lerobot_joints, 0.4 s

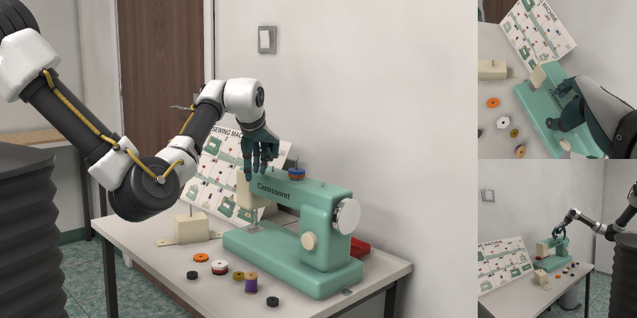R joints 20 32 104 35 -84 1, 516 -367 257, 0 1 -100, 99 13 0, 55, tips 15 12 125, 24 82 126, 6 82 125, -10 40 66, -22 40 59. Torso joints 400. Base. Camera -429 -879 559, 84 49 -24, 51 -86 1
{"j1.pos": 19.7, "j2.pos": 32.2, "j3.pos": 104.5, "j4.pos": 35.5, "j5.pos": -84.0, "j6.pos": 1.2, "grip.pos": 57, "thumb_x.pos": 15.2, "thumb_y.pos": 11.9, "thumb_z.pos": 124.7, "index_x.pos": 23.6, "index_y.pos": 82.0, "index_z.pos": 125.5, "middle_x.pos": 6.3, "middle_y.pos": 82.1, "middle_z.pos": 125.1, "ring_x.pos": -9.8, "ring_y.pos": 40.1, "ring_z.pos": 66.0, "little_x.pos": -21.6, "little_y.pos": 39.6, "little_z.pos": 59.0, "t1.pos": 400.1, "forward.pos": 0.0, "left.pos": 0.0, "turn_left.pos": 0.0}

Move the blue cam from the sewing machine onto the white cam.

{"j1.pos": 34.2, "j2.pos": 29.0, "j3.pos": 93.4, "j4.pos": 22.6, "j5.pos": -90.0, "j6.pos": 9.5, "grip.pos": 58, "thumb_x.pos": 15.2, "thumb_y.pos": 12.2, "thumb_z.pos": 124.7, "index_x.pos": 23.6, "index_y.pos": 82.0, "index_z.pos": 125.6, "middle_x.pos": 6.3, "middle_y.pos": 82.1, "middle_z.pos": 125.1, "ring_x.pos": -9.8, "ring_y.pos": 40.1, "ring_z.pos": 66.1, "little_x.pos": -21.5, "little_y.pos": 39.6, "little_z.pos": 59.0, "t1.pos": 400.0, "forward.pos": -0.1, "left.pos": 0.2, "turn_left.pos": 0.0}
